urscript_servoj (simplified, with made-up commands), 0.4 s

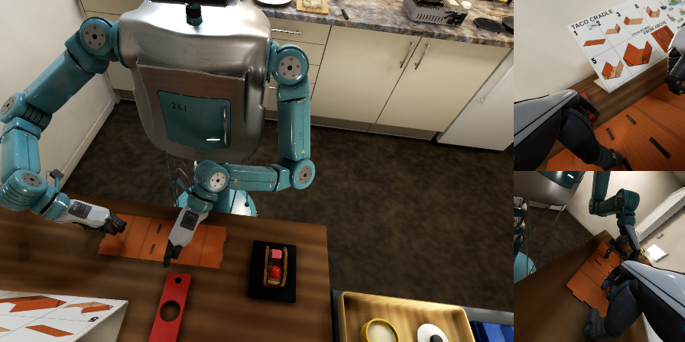R joints 44 48 -44 100 93 -70 -57, 437 -179 15, 0 11 -99, 2 99 11, 25, tips 16 19 106, 16 75 107, 6 43 74. L joints 31 17 -51 117 2 -76 60, 464 5 25, 14 -32 -94, -98 5 -17, 52, tips 16 -1 124, 15 -92 125, 6 -44 74. Torso joints 299. Base. Camera 755 196 747, -63 0 -78, -10 99 8
right: servoj([0.7647, 0.8331, -0.7754, 1.7402, 1.6279, -1.2214, -1.0034])
right: rq_move(188)
right: set_thumb([0.016, 0.019, 0.106])
right: set_index([0.016, 0.075, 0.107])
right: set_middle([0.006, 0.043, 0.074])
left: servoj([0.5352, 0.2985, -0.8818, 2.0507, 0.0307, -1.3338, 1.0477])
left: rq_move(117)
left: set_thumb([0.016, -0.001, 0.124])
left: set_index([0.015, -0.092, 0.125])
left: set_middle([0.006, -0.044, 0.074])
set_torso([0.299])
set_base([0.000, 0.000, 0.0000])

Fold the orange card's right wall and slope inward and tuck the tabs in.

right: servoj([0.7690, 0.8247, -0.7775, 1.7211, 1.6350, -1.2332, -1.0350])
right: rq_move(187)
right: set_thumb([0.016, 0.019, 0.107])
right: set_index([0.016, 0.074, 0.107])
left: servoj([0.5091, 0.3022, -0.8992, 2.0197, -0.0099, -1.2896, 1.0591])
left: rq_move(116)
left: set_thumb([0.013, -0.001, 0.124])
left: set_middle([0.006, -0.043, 0.074])
set_torso([0.298])
set_base([0.000, 0.000, -0.0003])
